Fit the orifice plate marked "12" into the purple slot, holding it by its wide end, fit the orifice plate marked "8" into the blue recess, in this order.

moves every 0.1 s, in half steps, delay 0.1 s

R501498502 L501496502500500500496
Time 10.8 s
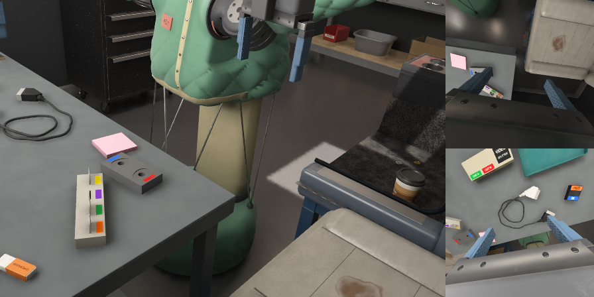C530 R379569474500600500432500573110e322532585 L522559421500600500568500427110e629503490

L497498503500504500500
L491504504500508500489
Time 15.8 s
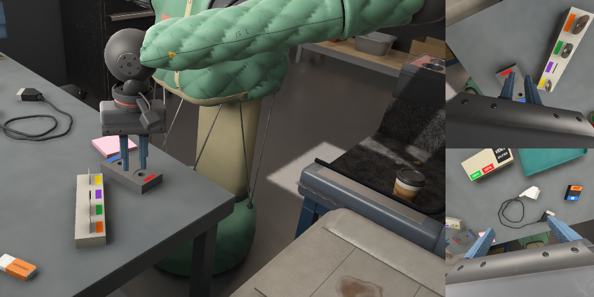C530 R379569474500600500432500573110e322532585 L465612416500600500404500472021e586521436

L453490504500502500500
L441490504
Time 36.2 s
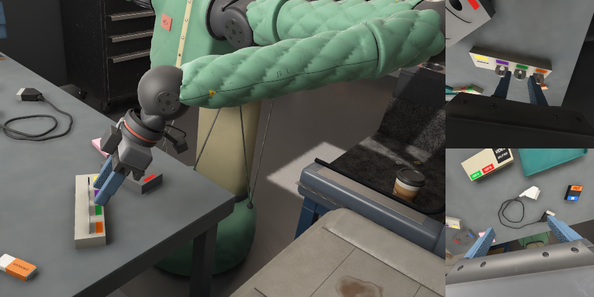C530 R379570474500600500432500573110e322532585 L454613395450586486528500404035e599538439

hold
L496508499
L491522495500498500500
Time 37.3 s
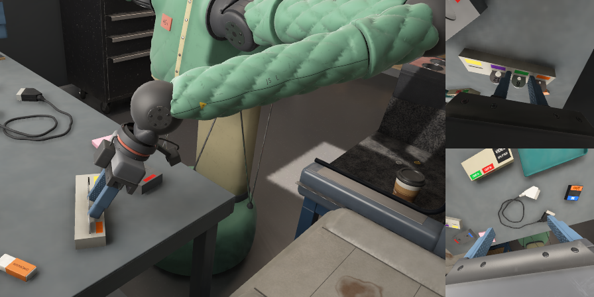C530 R379569474500600500432500573110e322532585 L451619393450586486528500404035e594534436

hold
hold
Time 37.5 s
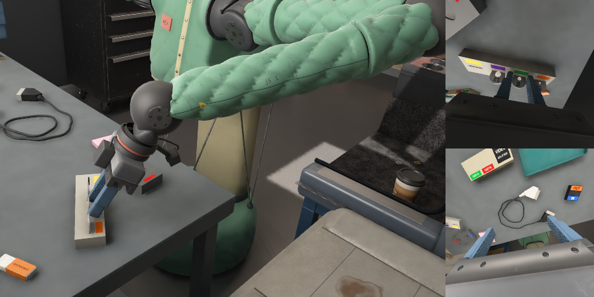C530 R379570474500600500432500573110e322532585 L451619393451586486528500404029e594534436

L501496502500500500492
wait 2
L501486502
L501474502
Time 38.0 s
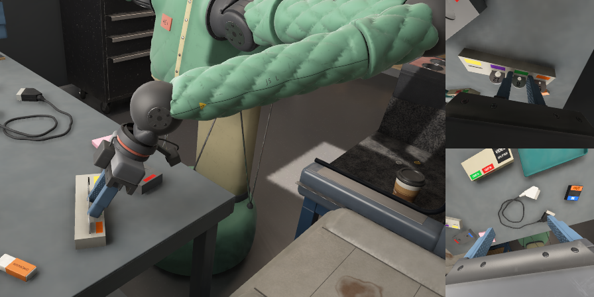C530 R379570474500600500432500573110e322532585 L451619393451586486528501404029e594534436

L501462502
L503456505501498498500
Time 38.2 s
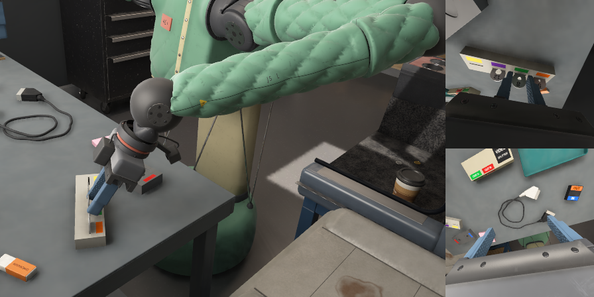C530 R379570474500600500432500573110e322532585 L451617393450586486528500404029e595534437

L503460513505494491500
L504470522511492482500
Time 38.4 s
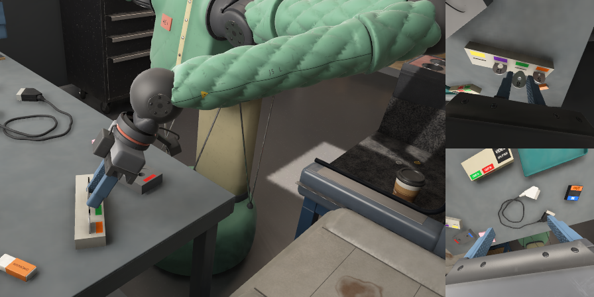C530 R379570474500600500432500573110e322532585 L451613393451586486529501404029e596533437

L505476528517488476500
L505482533520486472500
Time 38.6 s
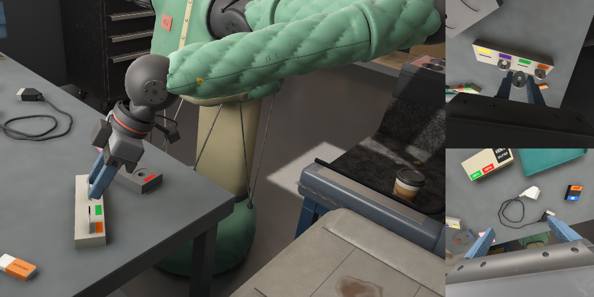C530 R379569474500600500432500573110e322532586 L452610395457589488532502405029e593528438

L504490537520486472500
L506496537520486472500
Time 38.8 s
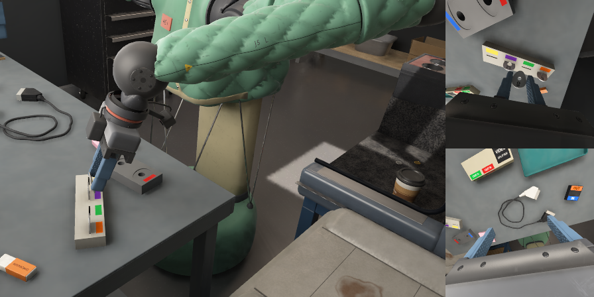C530 R379570474500600500432500573110e322532585 L452608398466594493537506407029e587520437

L506498537520486472500
L506498539520486472500
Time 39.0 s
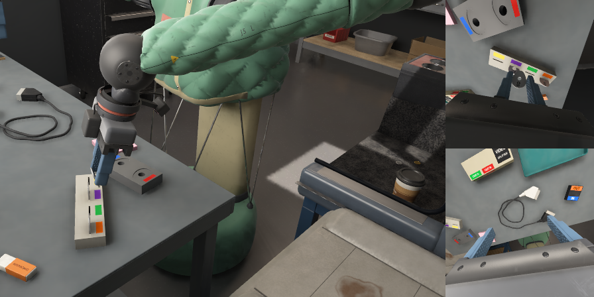C530 R379570474500600500432500573110e322532585 L453608402476597498543509410029e581514437

L506498539520486472500
L506498539520486472500
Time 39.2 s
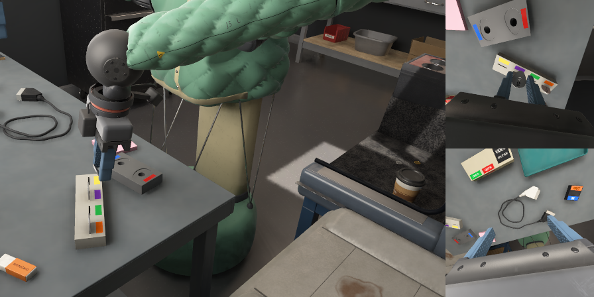C530 R379570474500600500432500573110e322532585 L453608406486599505549511413029e575509437

L506500539521486470500
L504500538520486472500
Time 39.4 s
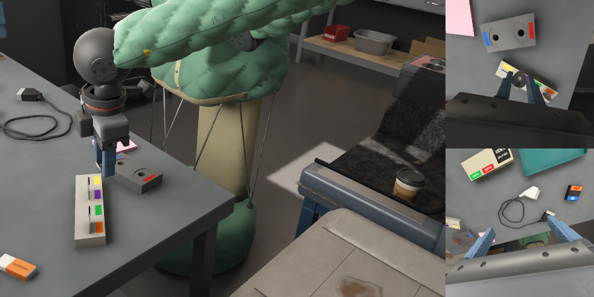C530 R379570474500600500432500573110e322532585 L453609410496599512555512417029e569505436

L504502538520486472500
L505506541522486473500
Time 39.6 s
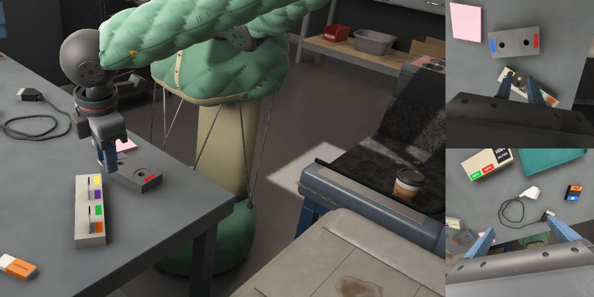C530 R379570474500600500432500573110e322532585 L454609414505598519560513421029e562502436

L506506539520486472500
L504506538520486472500
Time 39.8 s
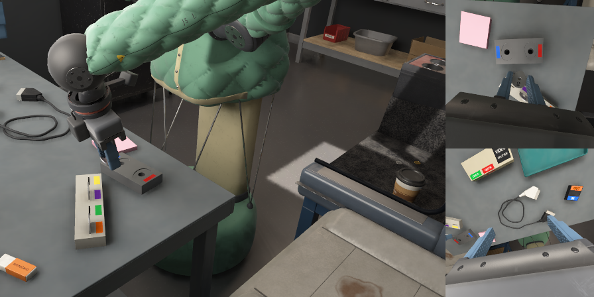C530 R379570474500600500432500573110e322532585 L454610418514595528565512425029e556500435

L503504540520486472500e436514478
L503506540520486472500e448534471
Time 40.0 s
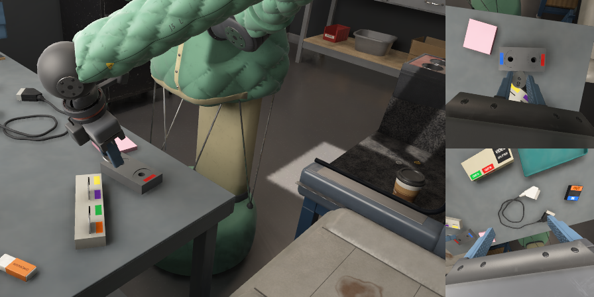C530 R379570474500600500432500573110e322532585 L454611422522591536571511430029e550499434

L504508537520486472500e450536471
L503510534520486474500e454540473
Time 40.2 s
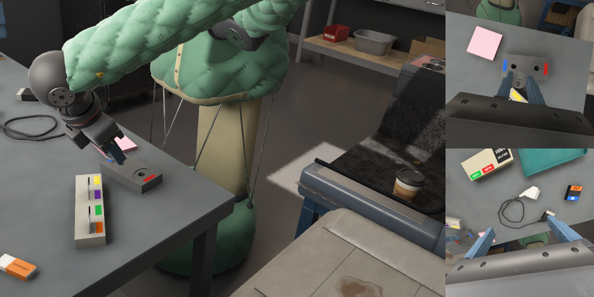C530 R379569474500600500432500573110e322532585 L455612426529585544575508434029e546501431

L502510530517488478500e462546471
L501510525514490481500e465540476
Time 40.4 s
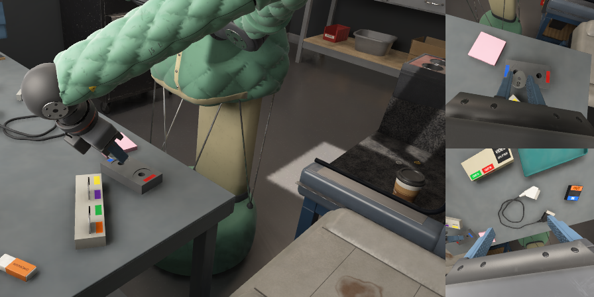C530 R379570474500600500432500573110e322532585 L455613429534579551579506439029e542505429

L503508519511492484500
L502504515509494490500
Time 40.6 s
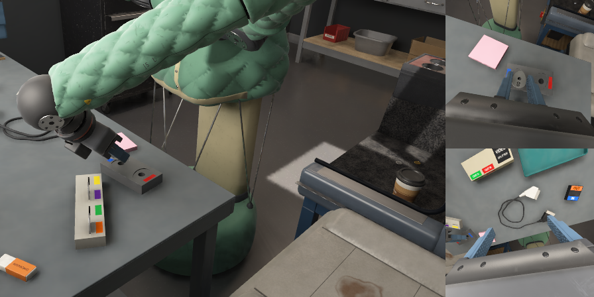C530 R379570474500600500432500573110e322532585 L455615432537573557582503442029e540509427

L500500508505496495500
hold
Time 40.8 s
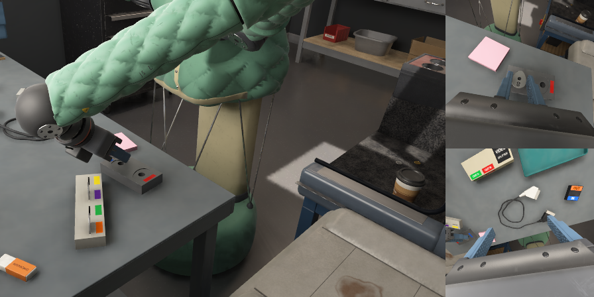C530 R379570474500600500432500573110e322532585 L455616433539569560583502444029e539510426

hold
L501496502
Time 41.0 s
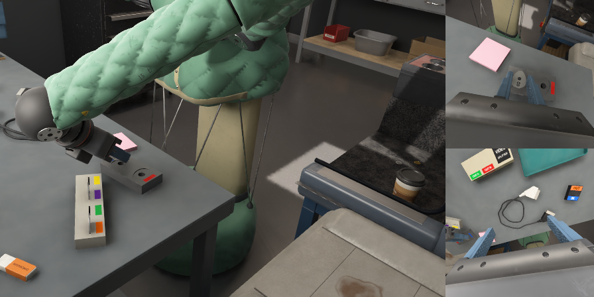C530 R379570474500600500432500573110e322532585 L455616433539569561583502445029e538510426

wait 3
L501502502498498501500
L501506502498494501500
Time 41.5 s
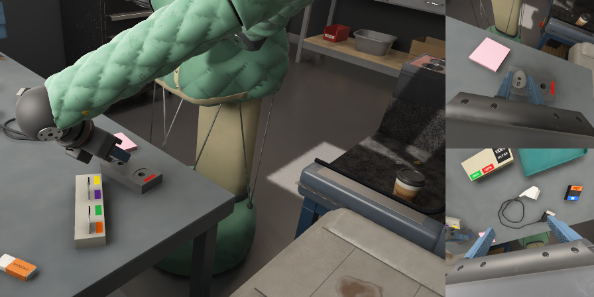C530 R379570474500600500432500573110e322532585 L455616433539569561584502445029e538510426

L503508503499494502500
L503506503
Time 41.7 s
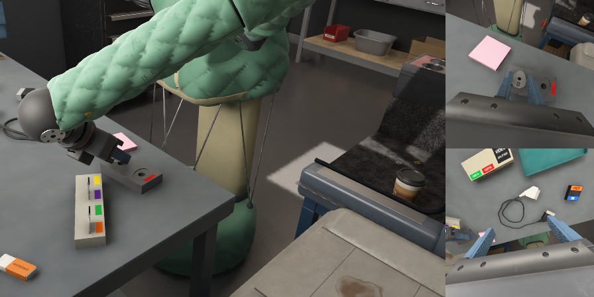C530 R379570474500600500432500573110e322532585 L455617433537569562585502447029e539510426

L501504502
L501500504
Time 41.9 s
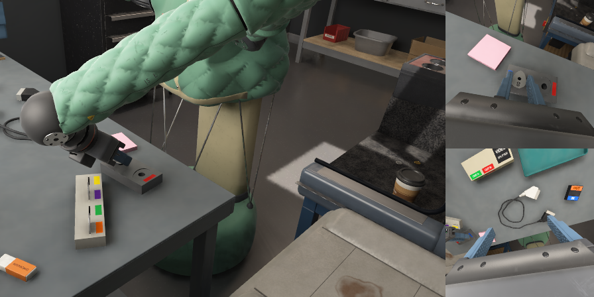C530 R379570474500600500432500573110e322532585 L456618433536569562585502448029e540511426

hold
L503496505
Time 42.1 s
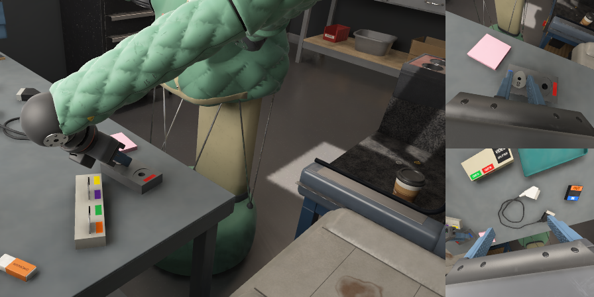C530 R379570474500600500432500573110e322532585 L456619434536569562585502448029e540511425

L503496505
hold
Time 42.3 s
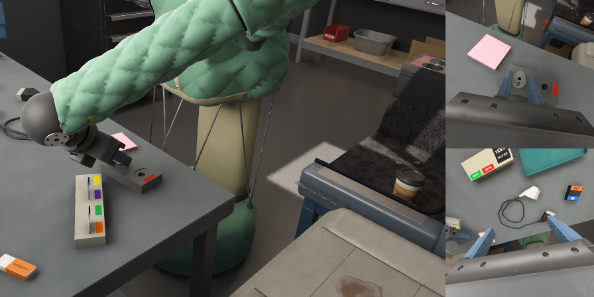C530 R379570474500600500432500573110e322532585 L456618434536570562585502448029e540511426

hold
L503498505498500499510
L503498505498500499508
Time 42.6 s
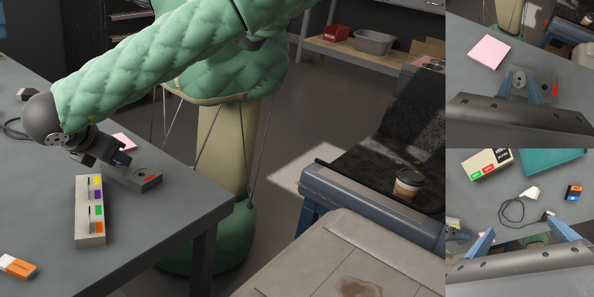C530 R379570474500600500432500573110e322532585 L456618434536570562585502448029e540511426

L501498504500500500500
hold
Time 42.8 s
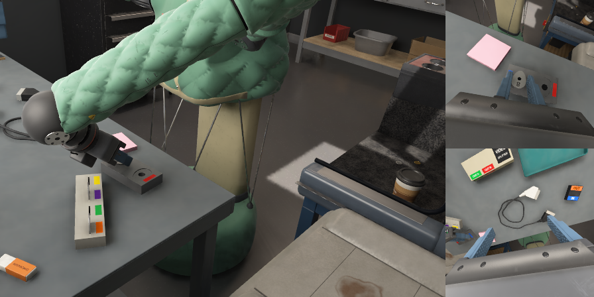C530 R379570474500600500432500573110e322532585 L456618434536570561585502448038e540511426

hold
hold
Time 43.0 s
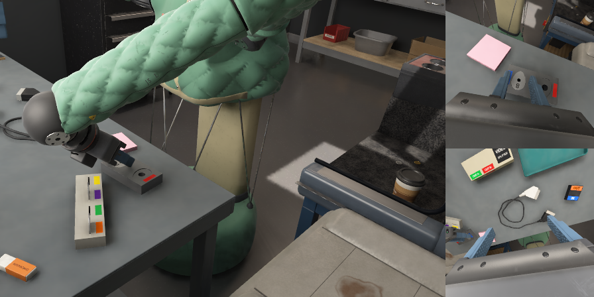C530 R379569474500600500432500573110e322532585 L456619434536570562585502448039e540511426

L501496502
hold
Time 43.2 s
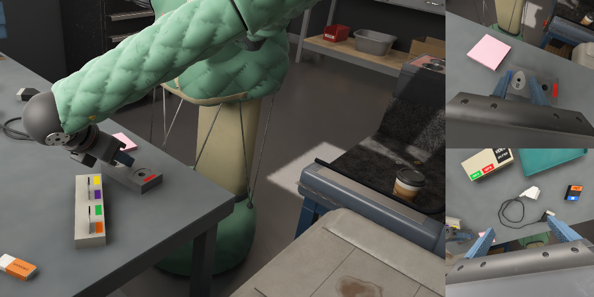C530 R379570474500600500432500573110e322532585 L456619434536570562585502448037e540511426

hold
L499494502500500500505
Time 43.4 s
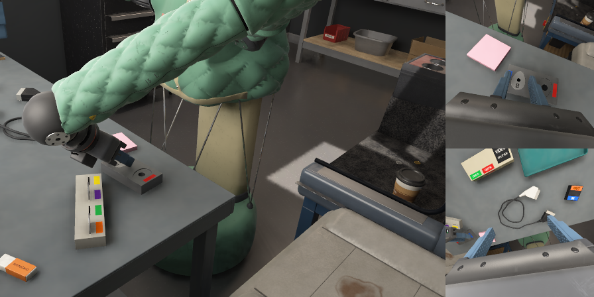C530 R379570474500600500432500573110e322532585 L456619434536570562585502448037e540511426

L500484500
L499470498500500500510
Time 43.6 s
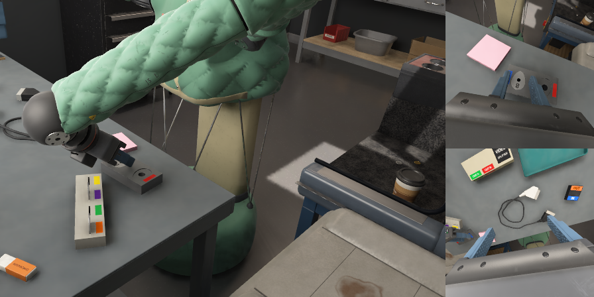C530 R379570474500600500432500573110e322532585 L456618434536570562585502448042e540511426

L497454497
L493442494500500500516
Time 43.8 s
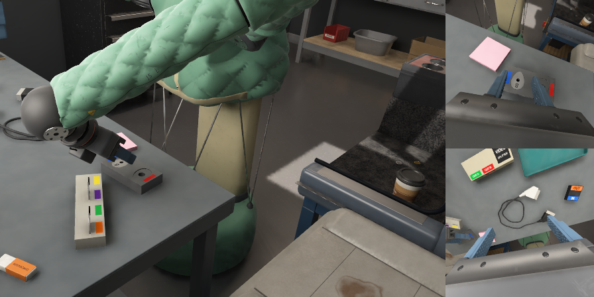C530 R379570474500600500432500573110e322532585 L456615433536570562585502448050e541510426

L491436489
L488430482500500500504
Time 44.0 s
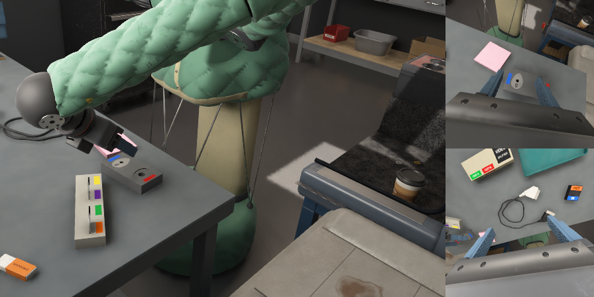C530 R379569474500600500432500573110e322532585 L455609432536570562585502448066e542508427

L488436482
L491446487
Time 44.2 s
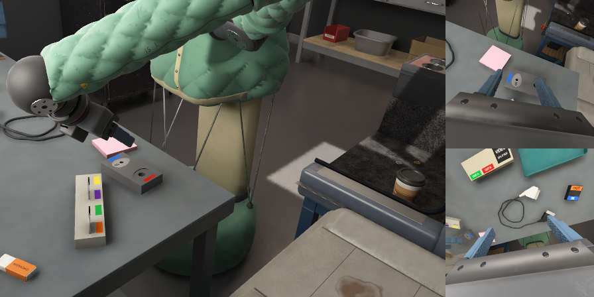C530 R379570474500600500432500573110e322532585 L453601430536570562585503448070e543505429

L494460492
L497472495
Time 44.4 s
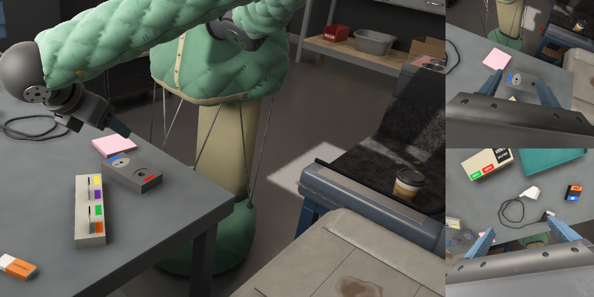C530 R379570474500600500432500573110e322532585 L453596429536570562585503448070e543504430

L498484499
L499492502
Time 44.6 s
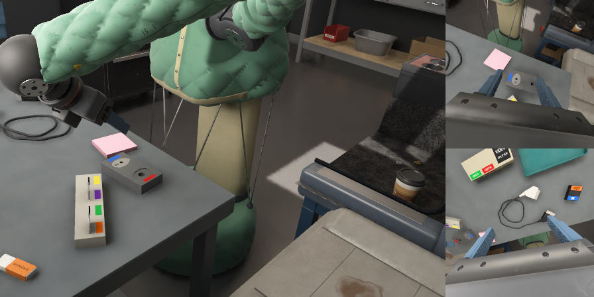C530 R379570474500600500432500573110e322532585 L452594428536570562585502448070e543503430

hold
hold
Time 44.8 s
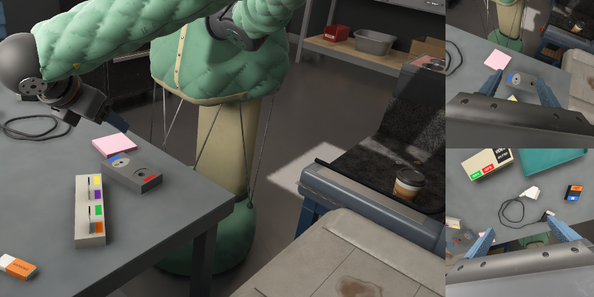C530 R379570474500600500432500573110e322532585 L452594428536570562585502448070e543502430

hold
hold
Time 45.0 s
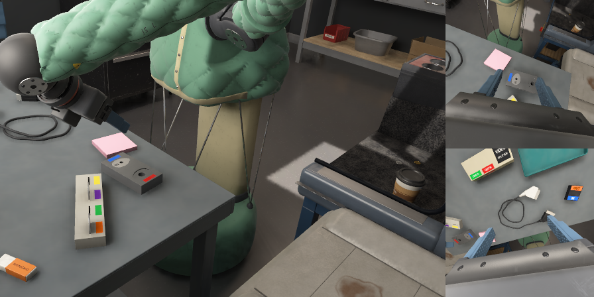C530 R379570474500600500432500573110e322532585 L452594428536570562585502448070e543502430

hold
hold
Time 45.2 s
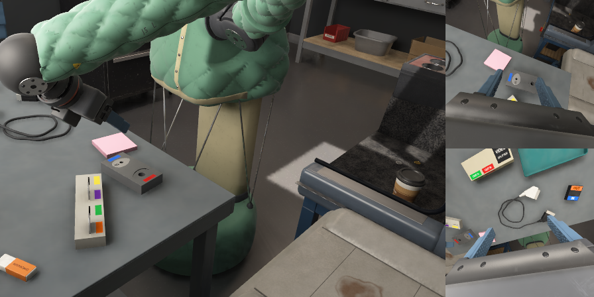C530 R379570474500600500432500573110e322532585 L452594428536570562585502448070e543502430

hold
hold
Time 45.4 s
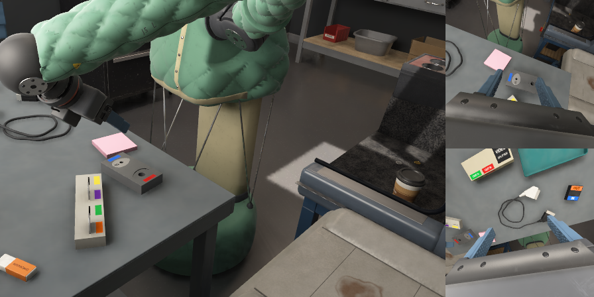C530 R379570474500600500432500573110e322532585 L452594428536570562585502448070e543502430

done
